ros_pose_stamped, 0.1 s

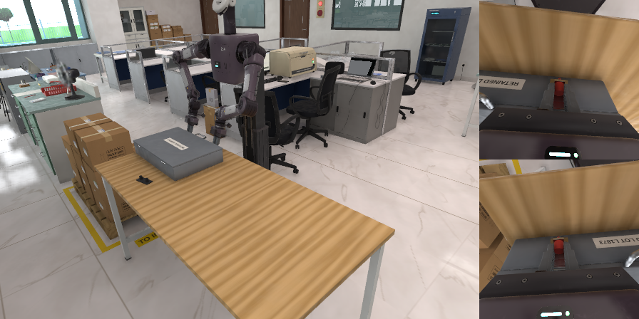R 227 -333 871, 35 0 -94, 0 100 0, 16. L 226 -13 868, 36 0 -93, -1 100 0, 16. Base. Camera 1251 1528 1674, -56 -70 -44, -77 64 -5
right_pose: {position: {x: 0.2272, y: -0.3326, z: 0.8707}, orientation: {x: 0.001, y: 0.984, z: -0.001, w: 0.179}}
right_gripper: {position: 0.0164}
left_pose: {position: {x: 0.2262, y: -0.0125, z: 0.8678}, orientation: {x: -0.004, y: 0.983, z: 0.000, w: 0.183}}
left_gripper: {position: 0.0162}
base: {forward: 0.0000, left: 0.0000, turn_left: 0.000}

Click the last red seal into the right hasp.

right_pose: {position: {x: 0.2254, y: -0.3327, z: 0.8686}, orientation: {x: 0.001, y: 0.984, z: -0.001, w: 0.176}}
right_gripper: {position: 0.0000}
left_pose: {position: {x: 0.2243, y: -0.0126, z: 0.8593}, orientation: {x: -0.002, y: 0.984, z: -0.001, w: 0.177}}
left_gripper: {position: 0.0000}
base: {forward: 0.0000, left: 0.0001, turn_left: 0.000}
